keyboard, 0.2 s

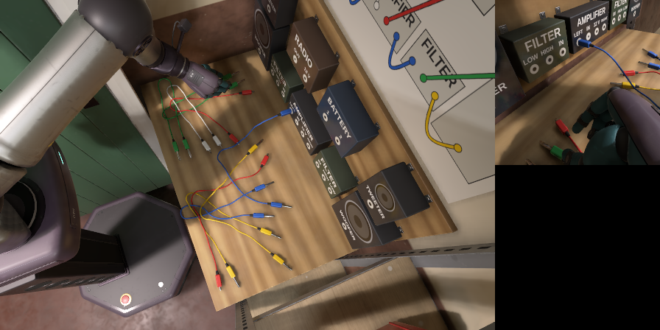R -40 815 530, 46 76 45, 69 0 -72, 12, tips 15 28 125, 15 66 125, 6 43 75, -10 40 66, -21 39 59. Base. Camera 892, 4 95 30, 100 -4 0

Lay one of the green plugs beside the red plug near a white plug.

> d4 f9 w4
